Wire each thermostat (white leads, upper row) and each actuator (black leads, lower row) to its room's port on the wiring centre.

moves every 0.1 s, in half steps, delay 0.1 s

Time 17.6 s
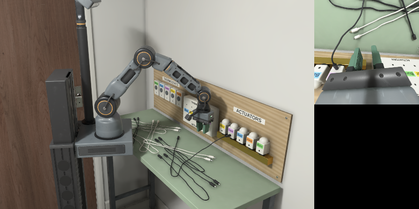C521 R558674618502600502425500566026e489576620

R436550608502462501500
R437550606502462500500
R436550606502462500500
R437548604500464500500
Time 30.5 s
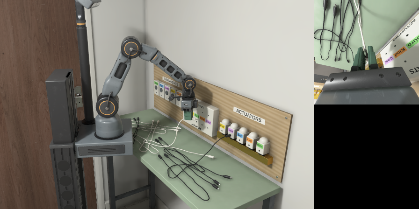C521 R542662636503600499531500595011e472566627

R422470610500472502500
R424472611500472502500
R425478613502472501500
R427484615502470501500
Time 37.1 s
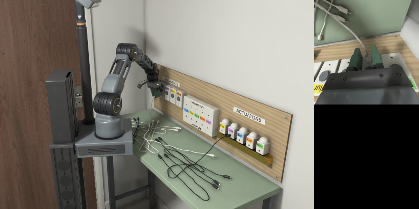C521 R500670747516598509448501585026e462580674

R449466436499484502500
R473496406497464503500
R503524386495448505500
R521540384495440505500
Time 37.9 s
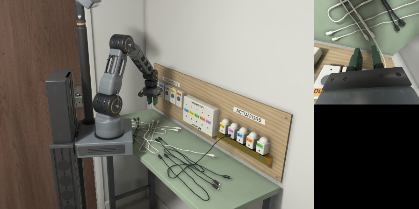C521 R497674707504599512408499540026e460565650

R532548385492436502500
R532548385494436499500
R533548385494438499500
R532548387493438498500
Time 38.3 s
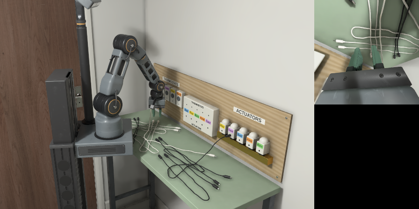C521 R502682686499600509400499501026e464566646

R530544396493444498500
R526536411493452498500
R521528433493462498500
R516520455496474499500
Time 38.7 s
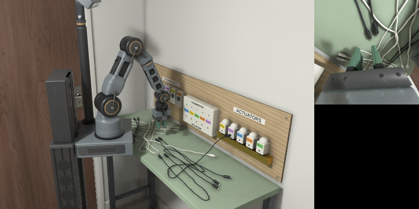C521 R508692662497600504409499459026e474568641

R510510475498486499500
hold
R500502498
hold
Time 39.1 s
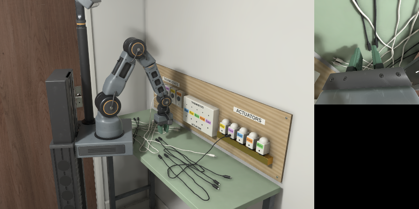C521 R510694658497600503413499451026e475569640

hold
hold
R500518500500498500491
R500538500500496500500
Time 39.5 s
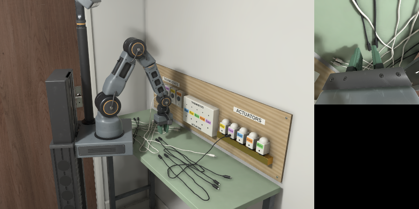C521 R510695658498600503413499451026e476569641

R500552502500496500500
R500554502
R498544500
R500530500
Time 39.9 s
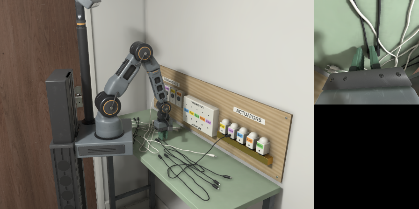C521 R510705658497600502414499449017e483574644

R500516500
hold
hold
hold
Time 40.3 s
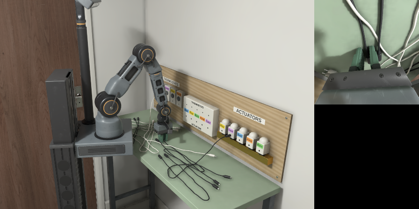C521 R510708658498600503414499449017e486577646

hold
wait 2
R500500500500500500482
hold
hold
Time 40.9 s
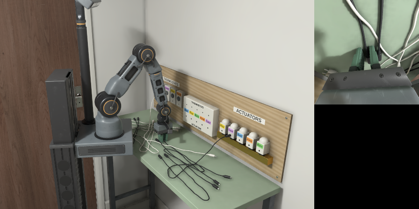C521 R510708658498600503414499449017e486577646

hold
hold
hold
R500494500
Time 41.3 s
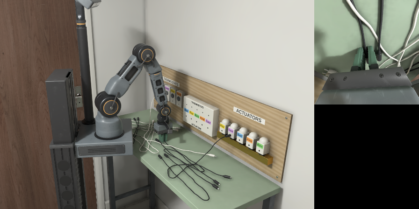C521 R510708658498600503414499449012e486577646

R500476500
R500452498
R501424498500502500500
R504408499500510500500
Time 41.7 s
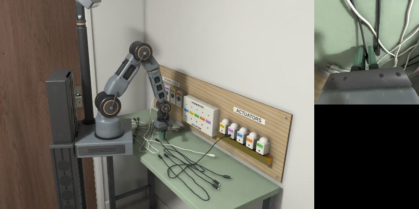C521 R510701658498600503414499449011e482574644

R507410504500528502500
R511422512500548502500
R514448517500562502500
R517470519500568500500
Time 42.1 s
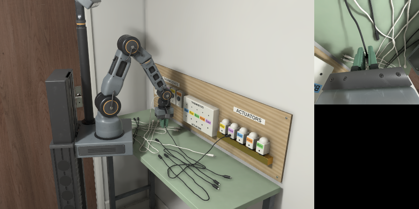C521 R512683660498600503404499472011e468565637

R517482519500570500500
R517482519502570500500
R515480519502570500500
R515480519502570500500
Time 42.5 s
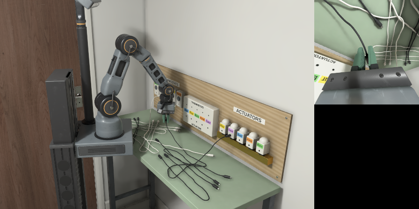C521 R516678664501600504404500528011e466564637

R515480519500570500500
R517482519500570500500
R522486521500568500500
R527496524502562500500
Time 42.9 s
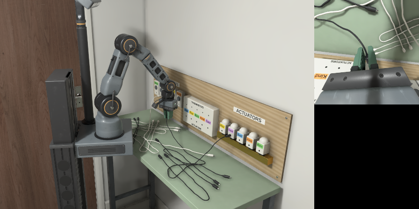C521 R519675667502600503425500566011e465564638

R540516529502546500500
R547534532500528500500
R542534527500512500500
R527522516
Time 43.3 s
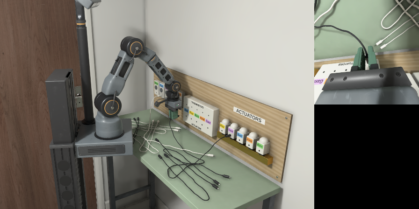C521 R527679673503600502448500585011e472568642

R510508506
R502504501
hold
hold
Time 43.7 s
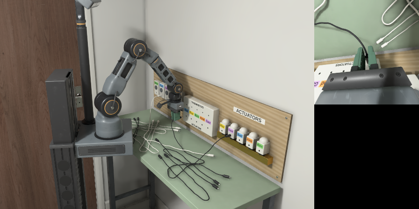C521 R529681675503600502448500585011e476570645

hold
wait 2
R515498509
R529498518
R531500519
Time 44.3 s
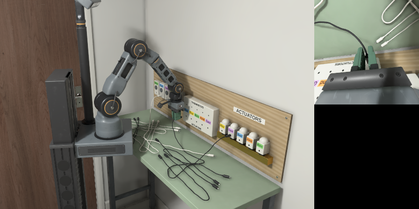C521 R531681676503600502448500585011e477571645

R524500515
R515500509501500496500
R510500506504500493500
R507502504506500490500
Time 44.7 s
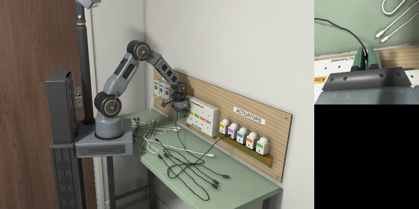C521 R536681679505600503448500585011e480573647

R507500502506500490500
R509498504506502490500
R512496507508502490500
R519496510506500490500
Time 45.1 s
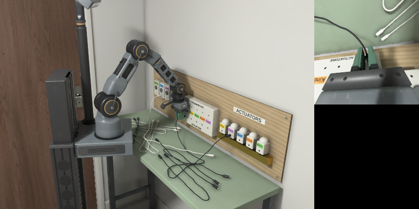C521 R536682679510599506448500585011e479573646

R524494515
R519496512
hold
R515496509503500495500
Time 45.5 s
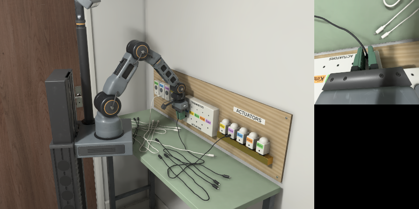C521 R538682680512599507448500585011e479573647

hold
R512496507
R505496503
R498496499501500498500
R495496497
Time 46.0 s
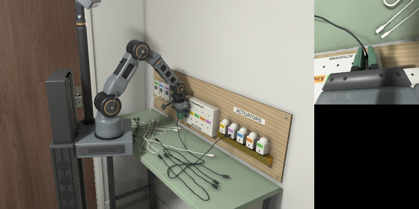C521 R538682680513599508448500585011e479573647

hold
hold
R495496497500500500515
hold
hold
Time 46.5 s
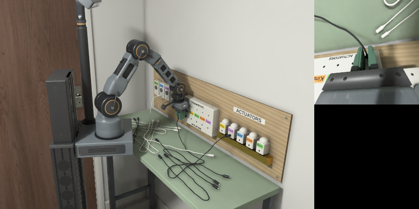C521 R537682680513599508448500585013e479572646

hold
hold
hold
hold
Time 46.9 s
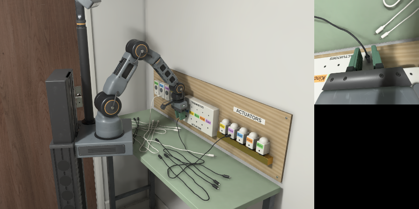C521 R537681680513599508448500585026e478572646

hold
R488482493
R473464482
R449450467500496500500
R432456457500488502500
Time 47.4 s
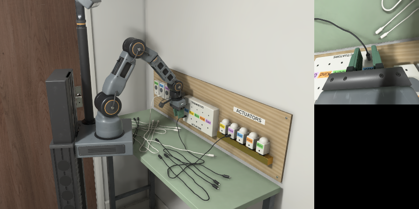C521 R533677677514599508448500585026e475569644

R433480455499466502500
R442510459497442503500
R456530465495430505500
R466538471493428506500
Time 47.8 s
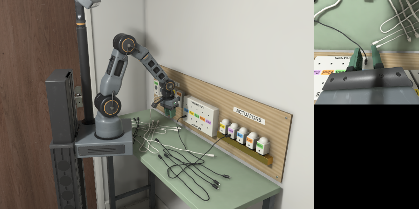C521 R520674668509599511425500566026e464563637

R469538473493428504500
R469540473494428501500
R468538471494430501500
R470538470494430501500
